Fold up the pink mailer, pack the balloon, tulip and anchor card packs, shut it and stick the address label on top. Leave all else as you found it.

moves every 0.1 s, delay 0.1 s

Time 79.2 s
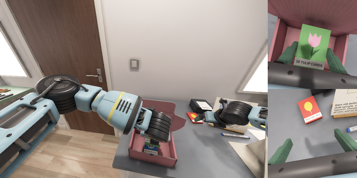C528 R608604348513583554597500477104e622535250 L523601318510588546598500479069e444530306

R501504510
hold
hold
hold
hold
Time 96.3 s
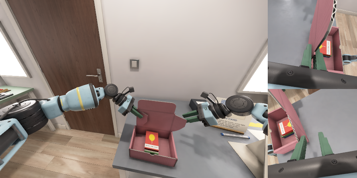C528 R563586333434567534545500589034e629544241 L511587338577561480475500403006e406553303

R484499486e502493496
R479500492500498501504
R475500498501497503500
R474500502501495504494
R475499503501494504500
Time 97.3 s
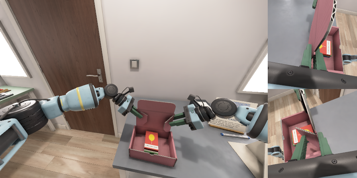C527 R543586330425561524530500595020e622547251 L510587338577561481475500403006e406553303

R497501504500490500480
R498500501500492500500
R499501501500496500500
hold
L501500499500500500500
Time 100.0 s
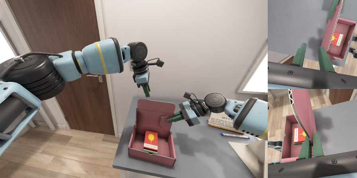C527 R542586332422561514517500599006e619548255 L523557347523596515481520404030e447515301

L528517489509497515500
L511509483
L498504481501500501504e492492499
L494505481498500500500e488493500
L496511482496500501510
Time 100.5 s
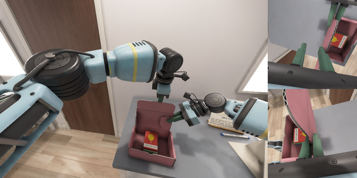C527 R542586332422561513516500599006e619549255 L532563339505597525480526405034e456512298

L497517485494500501500
L498523488493501501500
L499528493493501502500
R501500502500501500534 L500528497493500502490
L500525498494500501500
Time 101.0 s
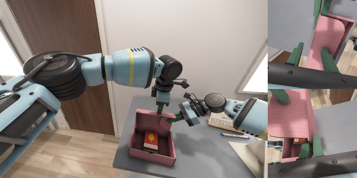C527 R542586332422561513517500599006e619549255 L530572332503599515479515403044e455517301

R510499495 L500518498
R526498487 L500510499499500500500
R537501487500500499500
R537508498499498498500e507501491
R526517512499496497460e493503509 L501503501e501498499
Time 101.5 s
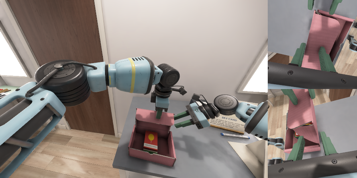C527 R555587328423562513516500599040e624549249 L530577331502599511479511403034e455520302

R511526524499494496500e479508525
R495531525499493495500e471511531
R480534517499493495500e471513528
R471533510500494496500e473512524
R468534507500494496500
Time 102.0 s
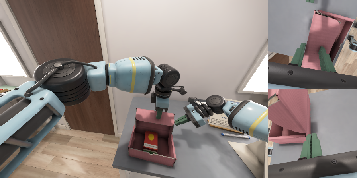C528 R551603338427568502504500600000e611555262 L530577331502599510479510403034e456519301

R473527504500496496500
R480520498
R486513494
R487511492
R490509495
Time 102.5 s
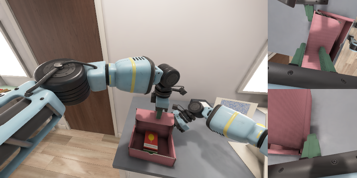C527 R541613337429571500500500600000e605560266 L530577331502599510479511403034e456519301

hold
R498502498500499500500
hold
hold
L499506491503501499500
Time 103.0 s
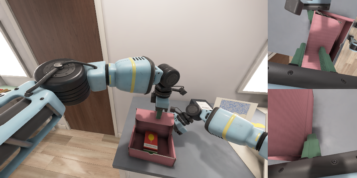C528 R539615336429571500500500600000e605560266 L530577331502599510479510403034e456519301

L497511481507501498503
L495514474509501497500
L495517473510501497500
L495521474511500497500e493491498
L496524476511500497500e499492497
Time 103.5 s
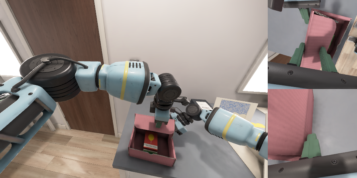C527 R539615336429571500500500600000e605560266 L527583320506597525479526406038e448514301

L497526480510500498500e502496498
L497526485509500498503e507501499
L498525489508500498500e507503500
L499524492507500498500e509505500
L500521495e508507501
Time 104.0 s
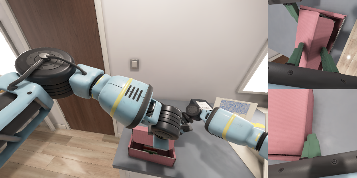C527 R539615336429571500500500600000e605560266 L525596311509590542480543412042e452514300

L500518498
L500516500
L500514500498500500519
L499508497491500502500
L498502492483500504537
